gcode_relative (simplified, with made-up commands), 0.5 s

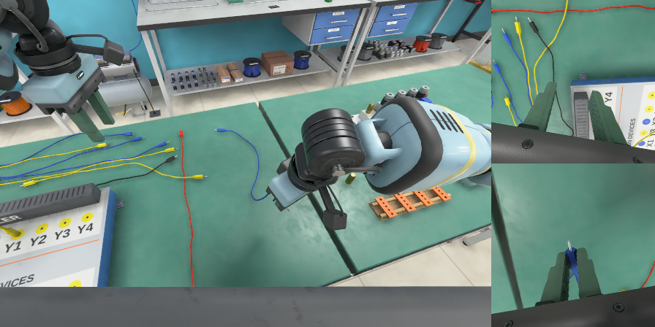R 380 -84 959, 12 14 -98, -56 83 5, 11. L 473 282 1092, 1 0 -100, -100 0 -1, 40. Base. Head 0 51. Camera 161 0 1364, 63 0 -78, 0 -100 0

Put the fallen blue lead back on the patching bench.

T1 G91 G1 X-52.1 Y-31.1 Z-52.3 A-6.1 B5.5 C-1.0 S0.3
